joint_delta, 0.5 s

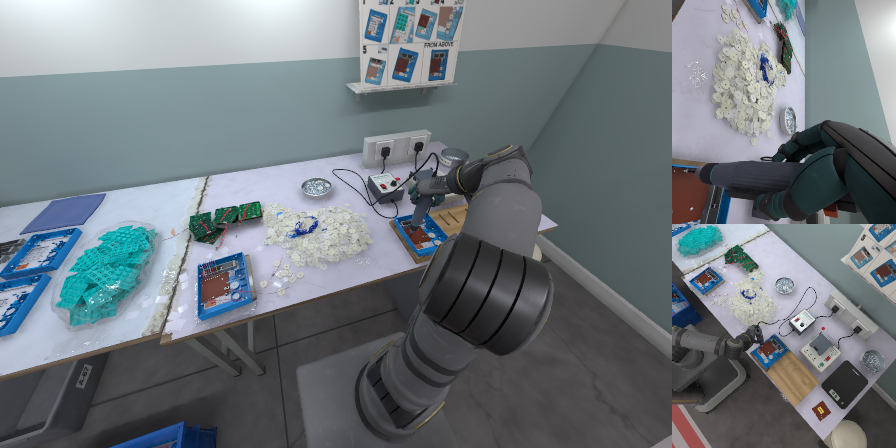R joints 76 -1 24 101 47 69 -124, 399 -233 186, 36 -28 -89, 64 77 2, 32, tips 13 14 105, 21 58 105, 6 58 105. Torso joints 339. Base. Head -17 45. Camera 17 134 573, 68 -21 -71, -29 -96 0

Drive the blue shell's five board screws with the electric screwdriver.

R500501500499500500501485t501516497i499492498m500493497
